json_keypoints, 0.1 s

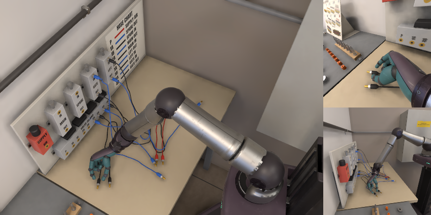R 648 30 30, -9 69 -72, 99 13 0, 12, tips 14 28 125, 15 66 125, 6 44 74, -10 40 66, -21 39 60. Base. Camera 245 507 1280, 16 -57 -80, -96 -27 0
{"arm": {"points": [659.3, -52.8, 115.9, 632.6, 27.8, 29.6, 664.4, 31.9, 29.5], "thumb": [14.4, 27.6, 124.6], "index": [15.4, 65.8, 125.2], "middle": [6.3, 43.5, 74.3], "ring": [-9.9, 40.0, 66.1], "little": [-21.0, 38.6, 59.7]}, "base": [0.0, 0.0, 0.000]}

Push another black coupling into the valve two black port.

{"arm": {"points": [660.8, -50.0, 112.1, 632.9, 30.6, 26.2, 664.4, 35.1, 26.1], "thumb": [14.2, 27.2, 124.6], "index": [14.5, 66.5, 125.3], "middle": [6.2, 43.5, 73.9], "ring": [-10.0, 40.1, 66.7], "little": [-20.7, 38.6, 60.0]}}
